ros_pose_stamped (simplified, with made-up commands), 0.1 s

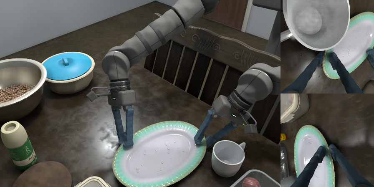R 772 -235 27, 40 43 -81, -14 -84 -52, 14. L 619 -49 24, 38 -34 -86, 54 -67 50, 15. Camera 1162 155 670, -59 -50 -63, -63 78 -2
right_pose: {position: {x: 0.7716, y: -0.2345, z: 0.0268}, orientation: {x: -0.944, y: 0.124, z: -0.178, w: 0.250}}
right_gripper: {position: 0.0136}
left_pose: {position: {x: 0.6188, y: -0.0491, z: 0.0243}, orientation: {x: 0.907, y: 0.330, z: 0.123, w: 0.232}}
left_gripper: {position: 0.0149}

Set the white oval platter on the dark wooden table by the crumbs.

right_pose: {position: {x: 0.7707, y: -0.2343, z: 0.0259}, orientation: {x: -0.945, y: 0.124, z: -0.178, w: 0.245}}
right_gripper: {position: 0.0003}
left_pose: {position: {x: 0.6191, y: -0.0491, z: 0.0241}, orientation: {x: 0.907, y: 0.330, z: 0.123, w: 0.232}}
left_gripper: {position: 0.0001}
